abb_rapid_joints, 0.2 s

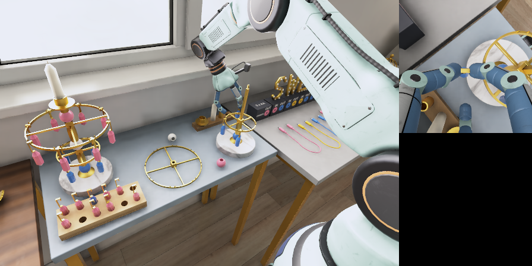R joints 8 51 66 -28 78 -108, 512 -192 135, -40 -42 -82, -42 87 -25, 42, tips 0 -14 147, 11 7 147, -52 30 146. Torso joints 270. Base. Camera -16 363 574, 63 -46 -62, -54 -84 7
MoveAbsJ [7.8,51.3,66.5,-27.6,77.7,-107.7], vmax, fine, tool0;
g_MoveTo 41.8;
Set_thumb [0.0,-13.9,146.9];
Set_index [11.3,6.7,147.0];
Set_middle [-51.8,29.8,146.3];
Set_torso [269.9];
Set_base [0.0,0.0,0.0];

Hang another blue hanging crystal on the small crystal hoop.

MoveAbsJ [8.2,52.6,65.8,-27.0,78.9,-105.5], vmax, fine, tool0;
g_MoveTo 38.4;
Set_thumb [0.0,-12.6,145.5];
Set_index [8.9,4.0,145.8];
Set_middle [-52.0,30.0,146.3];
